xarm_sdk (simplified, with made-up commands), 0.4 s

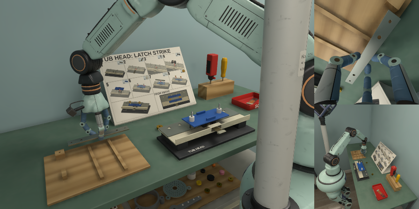R 443 378 46, -6 1 -100, 100 0 -6, 27, tips 0 -25 147, 15 12 145, -15 12 145. Base. Camera -234 500 422, 82 -43 -39, -48 -88 -4
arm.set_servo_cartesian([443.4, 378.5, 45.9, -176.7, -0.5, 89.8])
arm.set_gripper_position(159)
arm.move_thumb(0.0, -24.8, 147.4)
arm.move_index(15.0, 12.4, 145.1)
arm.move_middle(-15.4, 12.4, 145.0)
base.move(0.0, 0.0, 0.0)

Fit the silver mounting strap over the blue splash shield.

arm.set_servo_cartesian([430.9, 347.1, 120.8, -176.7, -0.5, 89.8])
arm.set_gripper_position(72)
arm.move_thumb(0.0, -13.8, 143.3)
arm.move_index(10.8, 6.2, 142.6)
arm.move_middle(-10.6, 5.5, 142.1)
base.move(-0.1, 0.0, 0.0)
